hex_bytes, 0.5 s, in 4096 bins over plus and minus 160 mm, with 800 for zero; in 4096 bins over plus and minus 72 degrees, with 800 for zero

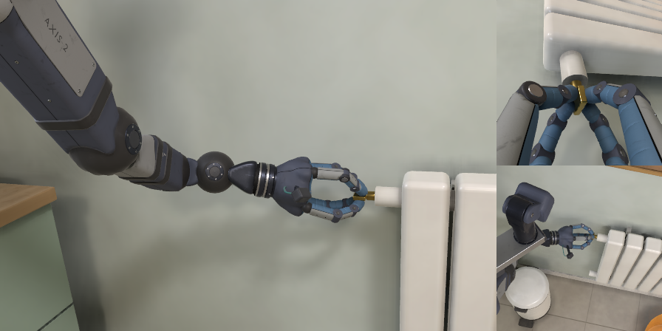R 166 295 740, 97 26 2, -22 79 57, 10, tips 0 -13 145, 13 4 144, 1 13 144, -14 -4 145. Base. Camera 1166, -2 29 96, 100 8 0

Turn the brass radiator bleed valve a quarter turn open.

80A7DE6DA7547ED7FBE948007D181383781F8128068388177BD7E6810800800800
